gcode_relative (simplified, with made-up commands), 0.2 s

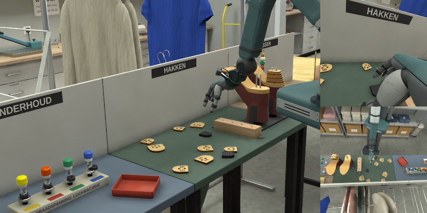R 531 208 958, 9 44 -89, 98 -18 1, 43, tips 15 7 124, 15 87 125, 6 44 74. Base. Camera -924 1005 1440, 89 -36 -28, -39 -92 -4

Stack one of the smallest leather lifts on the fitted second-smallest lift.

G91 G1 X-11.7 Y-3.5 Z-11.7 A-8.8 B1.6 C9.1 S43.7
